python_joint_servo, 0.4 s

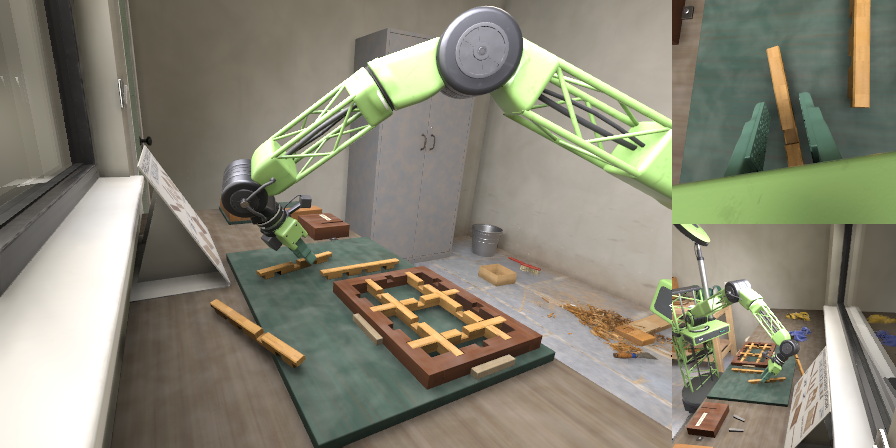R joints 3 60 67 151 -83 144, 963 -159 40, -46 -46 -76, -71 71 0, 36. Torso joints 627. Base. Camera 859 613 365, 5 -96 -29, -100 -6 5
arm.servo_j([0.048, 1.052, 1.178, 2.635, -1.446, 2.512])
arm.gripper.move(0.036)
torso.move(0.627)
base.move(0.000, 0.000, 0.000)

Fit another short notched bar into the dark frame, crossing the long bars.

arm.servo_j([0.049, 1.058, 1.182, 2.638, -1.432, 2.516])
